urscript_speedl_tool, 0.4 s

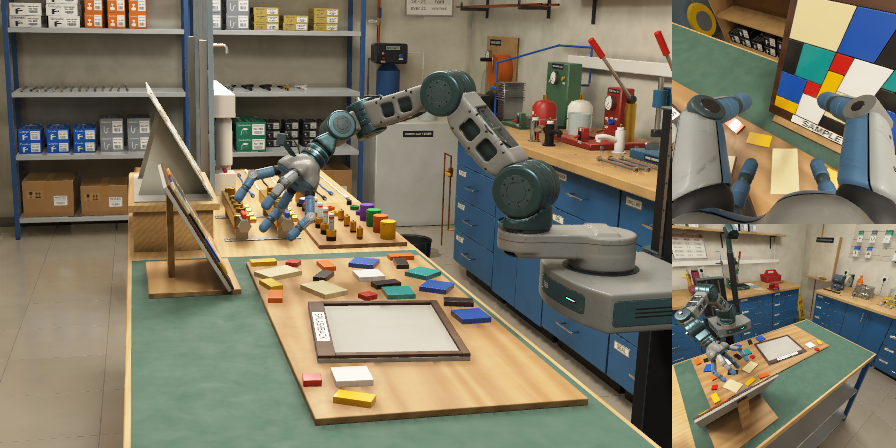R -143 410 1944, -57 66 -49, -10 53 84, 118, tips 0 -67 158, 70 0 158, 0 70 158, -70 0 158. Base. Camera 563, 0 22 98, 100 -1 0

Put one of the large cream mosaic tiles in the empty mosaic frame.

speedl(in_tool([-0.034, 0.035, 0.034, 0.00, 0.00, 0.00]), a=5)
rq_move(102)
set_thumb([0.000, 0.012, 0.000])
set_index([-0.014, 0.000, 0.000])
set_middle([0.000, -0.014, 0.000])
set_ring([0.014, 0.000, 0.000])
set_base([0.000, 0.000, 0.000])
